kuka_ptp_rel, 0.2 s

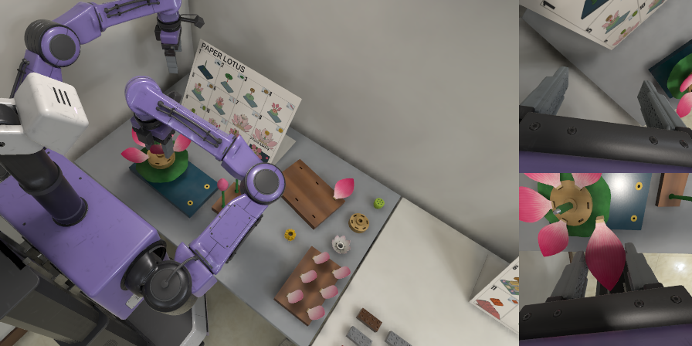R joints 98 9 108 106 -28 -134 -41, 330 61 260, 1 1 -100, 19 -98 0, 51. L joints 136 11 12 60 12 -94 159, 619 276 258, 0 0 -100, -80 -59 0, 94. Torso joints 646. Base. Camera -4 -458 1085, 46 26 -85, 59 -80 7

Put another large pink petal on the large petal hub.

R: PTP_REL {A1 -7.44, A2 -3.26, A3 -1.58, A4 0.72, A5 -7.27, A6 -0.32, A7 -5.86}
R: GRIP(50.3)
